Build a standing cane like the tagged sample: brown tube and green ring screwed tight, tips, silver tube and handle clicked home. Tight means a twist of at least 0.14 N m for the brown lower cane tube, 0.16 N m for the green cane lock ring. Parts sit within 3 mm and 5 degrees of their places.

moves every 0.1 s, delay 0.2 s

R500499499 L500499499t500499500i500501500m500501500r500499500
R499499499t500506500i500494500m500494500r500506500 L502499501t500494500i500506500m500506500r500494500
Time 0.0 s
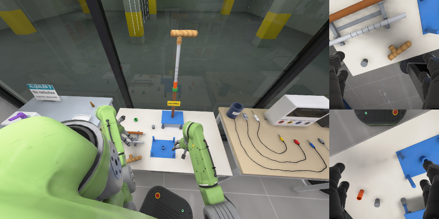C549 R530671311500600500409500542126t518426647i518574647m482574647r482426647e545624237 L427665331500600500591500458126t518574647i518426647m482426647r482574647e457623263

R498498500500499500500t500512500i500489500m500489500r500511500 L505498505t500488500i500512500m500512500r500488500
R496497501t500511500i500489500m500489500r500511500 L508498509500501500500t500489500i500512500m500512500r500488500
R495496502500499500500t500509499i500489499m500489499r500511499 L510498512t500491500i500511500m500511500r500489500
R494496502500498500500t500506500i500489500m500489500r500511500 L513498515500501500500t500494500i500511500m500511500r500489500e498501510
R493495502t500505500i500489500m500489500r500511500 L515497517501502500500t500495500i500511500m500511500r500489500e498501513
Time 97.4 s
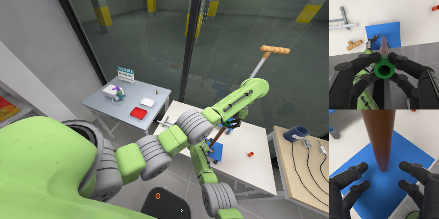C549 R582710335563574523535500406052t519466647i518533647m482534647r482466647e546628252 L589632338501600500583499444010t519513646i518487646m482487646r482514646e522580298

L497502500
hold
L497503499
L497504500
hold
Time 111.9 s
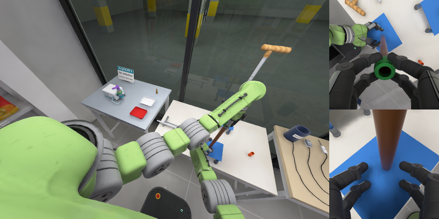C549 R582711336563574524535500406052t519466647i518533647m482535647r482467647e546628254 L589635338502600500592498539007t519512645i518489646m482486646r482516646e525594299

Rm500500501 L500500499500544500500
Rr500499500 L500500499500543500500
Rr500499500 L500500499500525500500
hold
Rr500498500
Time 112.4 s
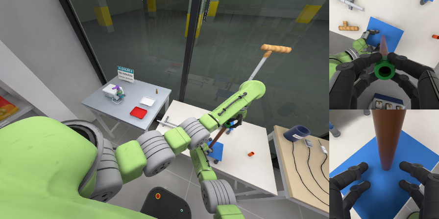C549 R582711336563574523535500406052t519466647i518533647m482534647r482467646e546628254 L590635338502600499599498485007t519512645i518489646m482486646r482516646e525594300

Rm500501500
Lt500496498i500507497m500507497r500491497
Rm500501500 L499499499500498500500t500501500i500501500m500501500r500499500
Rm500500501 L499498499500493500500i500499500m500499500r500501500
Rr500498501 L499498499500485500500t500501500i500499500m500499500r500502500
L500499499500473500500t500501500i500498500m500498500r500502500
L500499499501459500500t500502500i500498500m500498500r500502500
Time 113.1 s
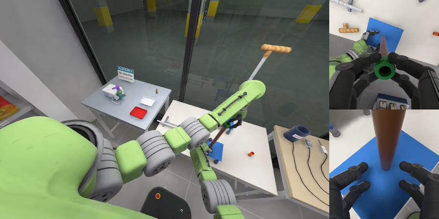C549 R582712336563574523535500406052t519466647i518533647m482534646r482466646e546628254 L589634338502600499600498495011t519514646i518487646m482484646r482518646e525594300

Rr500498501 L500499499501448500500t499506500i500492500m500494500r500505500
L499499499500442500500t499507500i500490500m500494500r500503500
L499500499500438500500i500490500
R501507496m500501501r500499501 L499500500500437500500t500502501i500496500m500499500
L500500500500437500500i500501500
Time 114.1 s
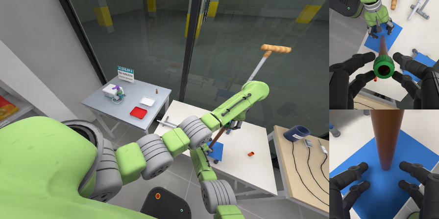C549 R582712336563574524535500406052t519466647i518533647m482534646r482466646e546628254 L590634338499600503473497596028t519522647i518478646m482478646r482522646e525588298

L500499500500437500500
L499501500500438500500
L499500501500438500500
L499499500500437499500e500489502
Rm500502502 L499499500500437500500e499495502
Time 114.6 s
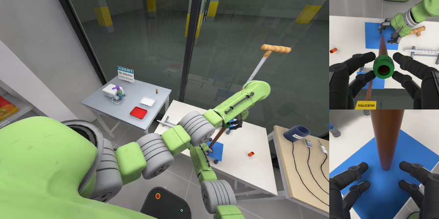C549 R582712336563574524535500406052t519466647i518533647m482534646r482466647e546628254 L589634338497600501402497518028t519522647i518478646m482478646r482522646e525581299

L499501499500437500500e500500502
Rr500498501 L500500500500437500500e499500502
Rm500502501 L500500500500437500500e498501501
L499500500500438500500e498502501
L499500499500438500500e498502500
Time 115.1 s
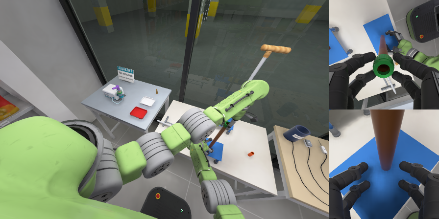C549 R582712336563574523535500406052t519466647i518533647m482534647r482466647e546628255 L590634338498600498441497420028t519522647i518478646m482478646r482522646e525580300

L499500499500437500500e498503500
L500499500500437500500
L500500500500437500500e498501499
L500500500500438500500
L499501499500450500500e498499498
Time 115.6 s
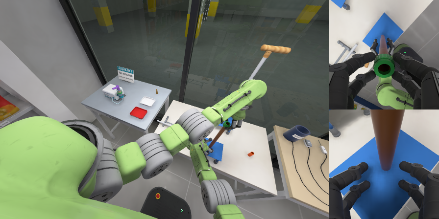C549 R582712336563574524535500406052t519466647i518533647m482534647r482466647e546628254 L589634338501600498545498411028t519522647i518478646m482478646r482522646e524580299

L500499500500474500500
hold
R501507496
hold
hold
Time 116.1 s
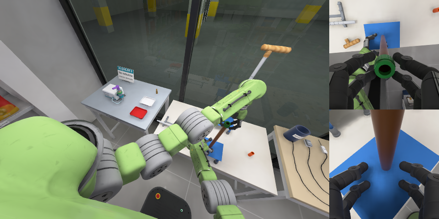C549 R582711336563574524535500406052t519466647i518533647m482534647r482466647e546628254 L590634338502600498586498449028t519522647i518478646m482478646r482522646e523579299

hold
Rm500503501 L500500500
Rm500503500
hold
Rr500497500
L500500499
Lt500497500i500502500m500502500r500497500
Rr500497501 L500500499500503500500t500494500i500505500m500504500r500495500
L499499499500507500500m500504500
L500499499500515500500t500494500i500505500m500504500r500495500
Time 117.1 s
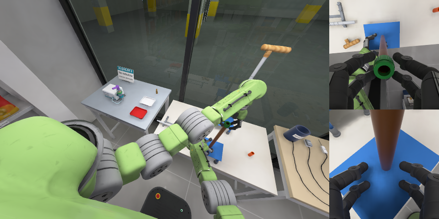C549 R582711336563574524535500406052t519466647i518533647m482534646r482466646e546628254 L590634338502600498586498448026t519520647i518478646m482479646r482521646e523579299

R501507496 L500500499500523500500t500495500i500505500m500504500r500495500
Rm500503502 L500500499500536500500t500499500i500502500m500504500r500495500
Re500501502 L500500500500546500500i500499500m500499500r500495500e503510502
L500500500500555500500t500496499i500505499m500503499r500496499
L500501499500560500500t500491497i500511496m500510496r500491496
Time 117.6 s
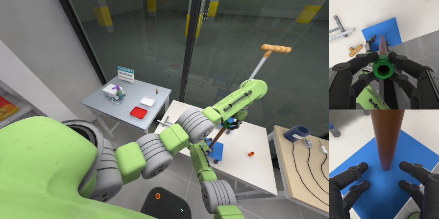C549 R582711336563574524535500406052t519466647i518533647m482534646r482466646e546628254 L590634338501600498557498418016t519514647i518483647m482483647r482515647e524581299

R501508496r500497501 L500501499500562499500t500488495i500518493m500516494r500485493
L500501499500563499500t499488495i500517493m500517494r500484493
R501507496 L501501499500563500500m500516494
L501501499500563500500
L501501499500563500500
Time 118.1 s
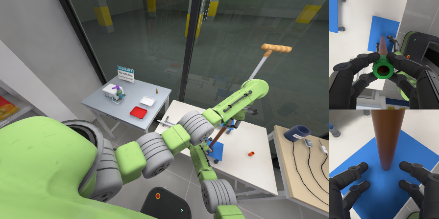C549 R583711337563574523535500406052t519466647i518533647m482534647r482466646e547627255 L590634337499600498455498411009t519511646i518486646m482485646r482512646e526584299

L501501498500563500500
Rr500496501 L500501498500563500500
L500501498500563500500
L500501498500562500500
L500501498500562501500
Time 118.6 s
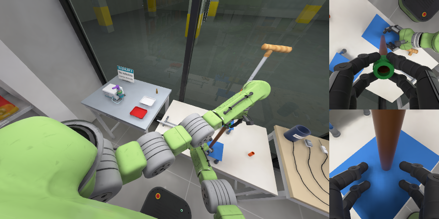C549 R583711336563574523535500406052t519466647i518533647m482534647r482467647e547627254 L590634337498600501401498512008t519511646i518486646m482485646r482513646e526588299

L500501498500563501500
L500501498500564500500
Rm500502501 L500501498499563500500
Rr500495501 L499501498500563500500
L499501498500563500500
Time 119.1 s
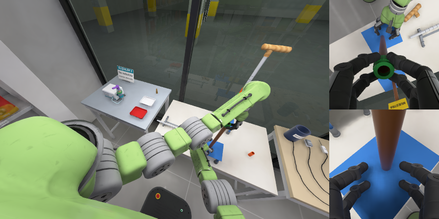C549 R582711336563574523535500406052t519466647i518533647m482534647r482467647e546627254 L590634337500600503457497590008t519511646i518486646m482486646r482513646e526592298

L500501499500563500500
L500501499500563501500
L499501500500563500500
L499501500500563500500
L499501500500563500500
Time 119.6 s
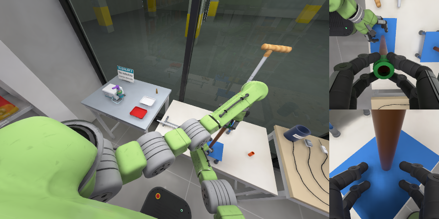C549 R582711336563574523535500406052t519466647i518533647m482534647r482466647e546627254 L590634337502600502570497571008t519511646i518486646m482486646r482513646e526595299

Rr500495501 L499501499500563500500
L499501500500559500500
L499501500500538500500
hold
Rr500495501
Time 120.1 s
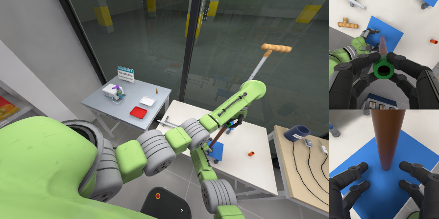C549 R582711336563574523535500406052t519466647i518533647m482534647r482466647e546627254 L590634338503600499598497480008t519511646i518486646m482486646r482513646e525595300

hold
Lt499490495r500486493
L499500499t499495497i500509496m500509496r500491496
L499500499500497501500t499504499i500499499m500500499r500501499
L499499499500490501500t499510501i500493501m500493501r500508501
L499499499500480500500t499510501i500491501m500492501r500509501
L499499499500465500500t500509501i500491501m500492501r500509501
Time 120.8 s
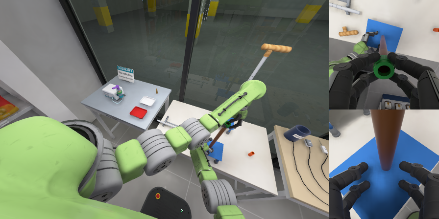C549 R582711336563574523535500406052t519466647i518533647m482534647r482466647e546627254 L590634338502600500599498483014t519515646i518485646m482484646r482515646e526595300

Rm500503501 L499499500500453500500m500496500r500505500
L500499500500444500500t500501500i500499500m500499500r500501500
Rr500495501 L500500500500439500500t500499500
L500500500500437500500
L499500500500436500500i500501500
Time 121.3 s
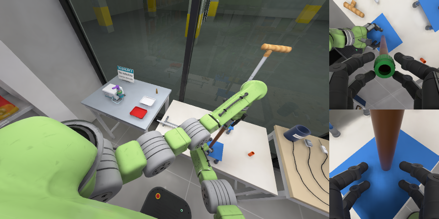C549 R582711336563574523535500406052t519466647i518533647m482534647r482466647e546627254 L590634338502600502571498570030t518523647i518477647m482477646r482523647e526594299

L500500500500436500500
L499500500500437500500
L500500500500437500500
L500500500500437500500
L500499500500437500500
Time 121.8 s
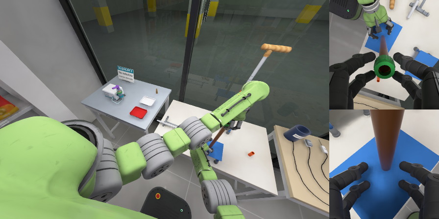C549 R582711336563574523535500406052t519466647i518533647m482534647r482466647e546627254 L590634338500600502478498598029t518522647i518478647m482478646r482522647e526590298

L499499500500437500500
Rm500504501 L499500500500437500500
L499500500500437500500
L500499500500437500500
L500499500500437500500
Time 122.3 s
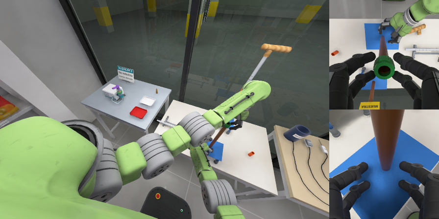C549 R582711336563574524535500406052t519466647i518533647m482534647r482466647e546627254 L590634338497600501401497512029t518522647i518478647m482478646r482522647e526582299

L499500501500437500500
L499500500500437500500
L499500500500437500500
L499500500501437500500
L499499500501437500500
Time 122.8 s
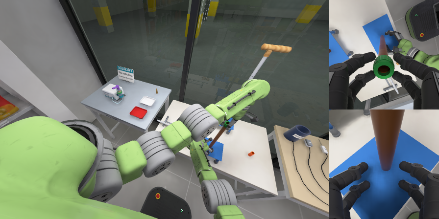C549 R582711336563574524535500406052t519466647i518533647m482534646r482466647e546627254 L590634338498600498437497422029t518522647i518478647m482478646r482522647e525573299

L500499500500437500500
L499500500500437499500
L499500500500437500500
L499501499500437500500
Rm500504501 L500499499500441500500
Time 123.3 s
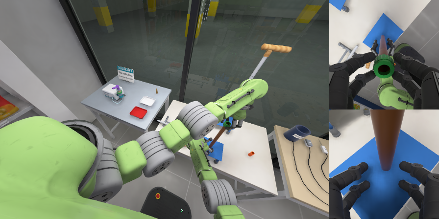C549 R582711336563574524535500406052t519466647i518533647m482534646r482466647e546627254 L590634338501600498543498410029t518522647i518478647m482478646r482522647e523572299

L500500499500462500500
L500500500500485500500
hold
L499500500500500500500
hold
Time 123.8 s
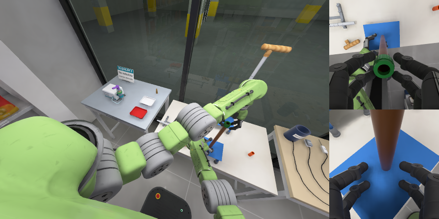C549 R582711336563574524535500406052t519466647i518533647m482534646r482466647e546627254 L590634338502600498585498447029t518522647i518478647m482478646r482522647e523573298

hold
L500500500500503500500t500497500i500503500m500502500r500497500e501504501
Re500503500 L500500500500507500500t500495500i500505500m500504500r500495500e501509501
Re500501501 L500500500500515500500t500495500m500504500r500495500e502514502
L499500500500524500500t500495500i500505500m500504500r500495500
L499500500500536500500t500495500i500505500m500504500r500495500
Rm500504501 L499500500500546500500t500495500i500505500m500504500r500495500
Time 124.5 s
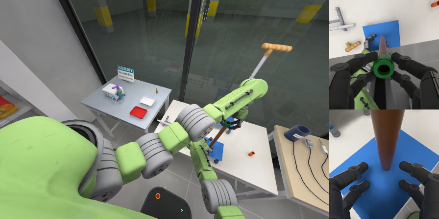C549 R582710337563574524535500406052t519466647i518533647m482534646r482466647e546626254 L590633338501600498572498431019t518517647i518482647m482481646r482517647e523576299

L499500500500554500500t500501500i500502500m500504500r500495500
L499501500500559500500t500499499m500501500r500498499
L499501500500562500500t500494498i500508497m500506498r500493497
L499501500500562500500t500489496i500514494m500512495r500487494
L499502500500562500500t500487495i500518492m500516493r500482492
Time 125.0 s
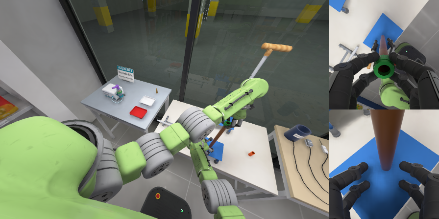C549 R582710337563574524535500406052t519466647i518533647m482534646r482466647e546626254 L590633338500600498497498400015t519515647i518484647m482484647r482515647e525579299

L499501500500562500500r500483493
L499501500500562500500
L499501500500562500500t499490496r500485494
L499501500500562500500
L500501500500562500500
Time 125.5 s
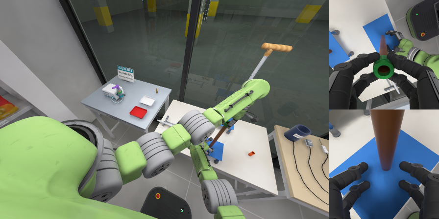C549 R582710337563574524535500406052t519466647i518533647m482534646r482466647e546626254 L590633338498600500405498468010t519512646i518486646m482486646r482513646e526584299

Rm500504502 L500501500500561500500
L500501500500561500500
L500501500500562500500
R501508496 L500501500500562500500
L500501500500562500500
